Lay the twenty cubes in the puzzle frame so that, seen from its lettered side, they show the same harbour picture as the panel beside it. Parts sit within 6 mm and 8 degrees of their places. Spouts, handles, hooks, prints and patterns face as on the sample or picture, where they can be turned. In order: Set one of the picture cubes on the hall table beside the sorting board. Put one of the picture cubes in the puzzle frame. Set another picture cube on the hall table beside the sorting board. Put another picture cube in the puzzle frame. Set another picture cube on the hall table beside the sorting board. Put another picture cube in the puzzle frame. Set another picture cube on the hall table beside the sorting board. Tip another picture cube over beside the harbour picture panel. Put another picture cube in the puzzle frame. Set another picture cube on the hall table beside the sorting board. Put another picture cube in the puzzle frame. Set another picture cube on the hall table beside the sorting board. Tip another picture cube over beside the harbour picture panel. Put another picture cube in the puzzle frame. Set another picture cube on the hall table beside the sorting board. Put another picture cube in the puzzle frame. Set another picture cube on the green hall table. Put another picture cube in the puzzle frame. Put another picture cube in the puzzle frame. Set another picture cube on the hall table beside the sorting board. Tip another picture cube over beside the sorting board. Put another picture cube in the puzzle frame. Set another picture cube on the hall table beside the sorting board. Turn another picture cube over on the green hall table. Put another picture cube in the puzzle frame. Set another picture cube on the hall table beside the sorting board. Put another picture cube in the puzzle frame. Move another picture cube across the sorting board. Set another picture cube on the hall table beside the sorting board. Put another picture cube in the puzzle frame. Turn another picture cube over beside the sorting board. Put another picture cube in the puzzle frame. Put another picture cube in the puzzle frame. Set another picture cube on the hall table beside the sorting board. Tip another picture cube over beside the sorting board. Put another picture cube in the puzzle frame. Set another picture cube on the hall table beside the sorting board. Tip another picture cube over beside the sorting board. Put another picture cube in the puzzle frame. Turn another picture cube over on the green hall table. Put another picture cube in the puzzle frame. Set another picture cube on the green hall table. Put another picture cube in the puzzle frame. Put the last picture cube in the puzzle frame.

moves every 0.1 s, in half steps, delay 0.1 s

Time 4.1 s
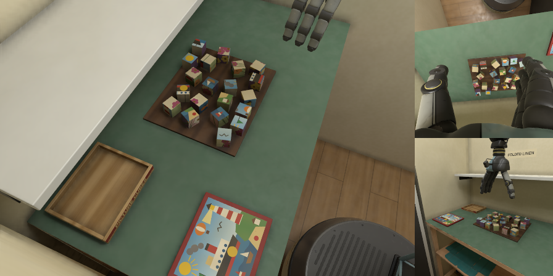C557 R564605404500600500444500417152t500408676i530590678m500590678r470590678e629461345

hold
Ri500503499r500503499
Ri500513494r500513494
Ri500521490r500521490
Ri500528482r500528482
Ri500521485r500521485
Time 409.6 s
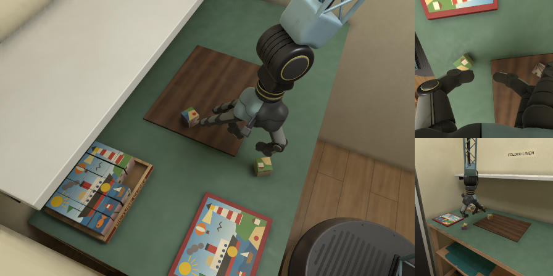C557 R527660351490599492417496556037t500468658i530625657m500529660r470623659e596495373

R454506539478574532500e495498497
R450506540482574533500e459486464
R451504534488568532500e435482444
R455504533493562529500e425488435
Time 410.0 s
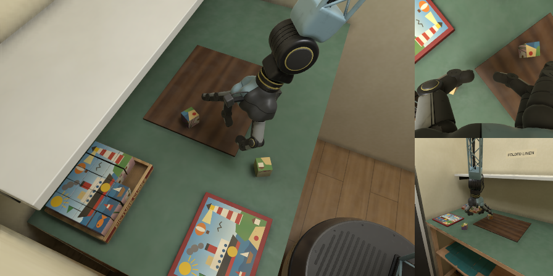C557 R516661359462592488463497593037t500469658i530624658m500529660r470625657e596496374

R459506534498560526500e421496434
R457504533499558520500e416500427
R458504529503556515500e414502420
R456502529504556511500e413504414
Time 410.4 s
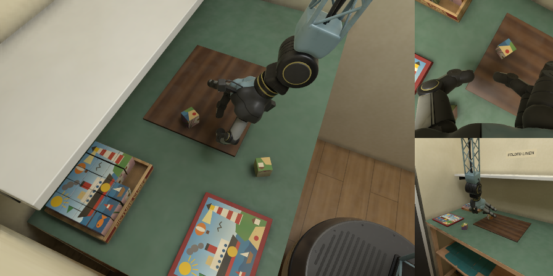C557 R507662367445583504504498600037t500469658i530624658m500529660r470625657e583495363

R458504529503556507500e415506408
R458504529501554502500e418506403
R459504527502552500500
R461504526502550499500
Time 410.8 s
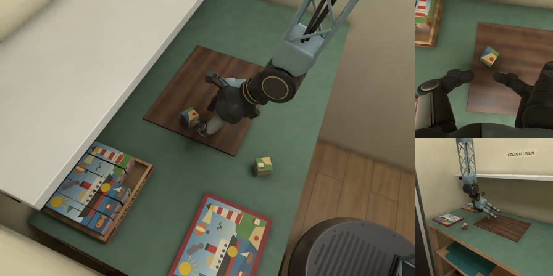C557 R498663374446581525541499591037t500469658i530624658m500529660r470625657e568496348

R466504523501546496500
R468504523499542496500
R468508521499540496500
R471520518499534498500
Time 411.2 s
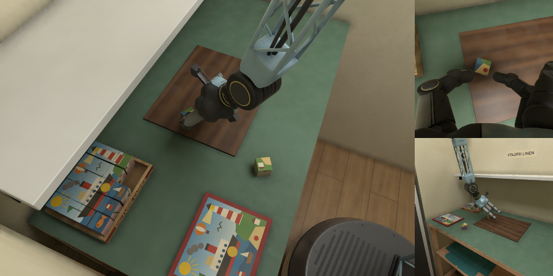C557 R492664379456581539565498576037t500469658i530624658m500529660r470625657e555499330

R477526509500524498500
R490518506500514498500
hold
hold
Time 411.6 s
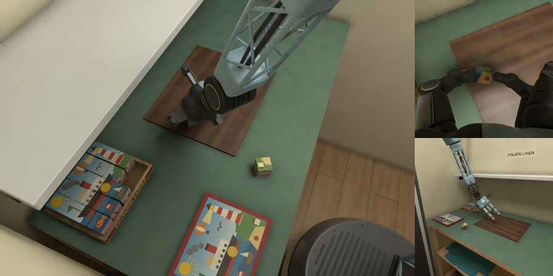C557 R487668383467582546580498560037t500469658i530624658m500529660r470625657e546506317

hold
hold
hold
R500500500
